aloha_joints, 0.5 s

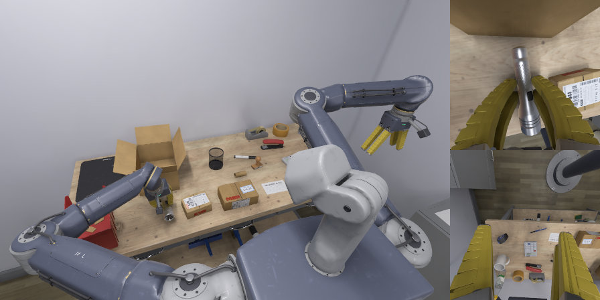R joints 110 -7 75 111 24 121 30, 374 -550 357, 0 0 -100, 0 100 0, 110. L joints 71 55 -80 113 -135 87 -141, 584 278 52, 27 -16 -95, 8 -98 18, 25. Camera -131 252 870, 75 -25 -61, -28 -96 5
[1.248, 0.967, -1.400, 1.970, -2.361, 1.511, -2.464, 0.23, 1.922, -0.115, 1.316, 1.934, 0.413, 2.111, 0.524, 1.00]

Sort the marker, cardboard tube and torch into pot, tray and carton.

[1.349, 1.016, -1.379, 2.040, -2.298, 1.612, -2.494, 0.14, 1.922, -0.115, 1.316, 1.934, 0.414, 2.111, 0.524, 1.00]
